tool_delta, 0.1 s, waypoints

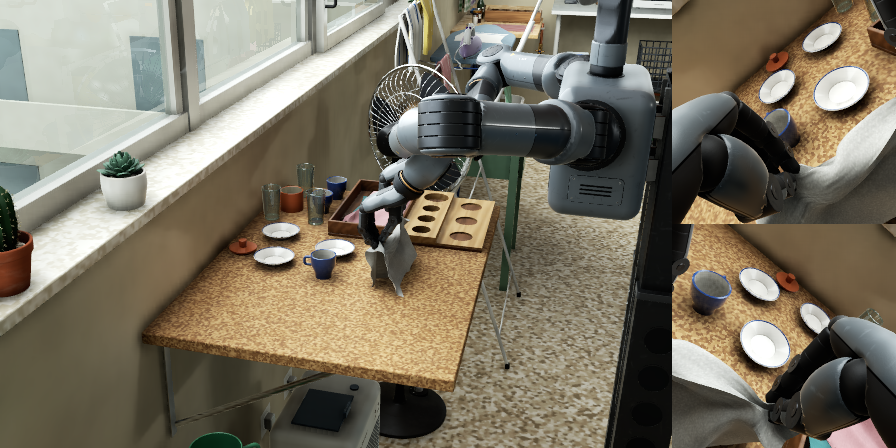R 137 683 1703, 0 100 -5, -98 1 21, 0, tips 15 41 124, 24 52 125, 6 52 125, -13 48 121. L 96 686 1555, 1 100 5, 93 1 -36, 0, tips 17 -45 120, 24 -57 124, 6 -55 124, -13 -52 121. Base. Camera 794, 0 39 92, 100 0 0

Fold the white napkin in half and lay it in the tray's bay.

R495496485500503503501t506534482i498479490m500489494r500501500 L501500480500500499500t504478489i499517492m500508496r500499500 B500500500
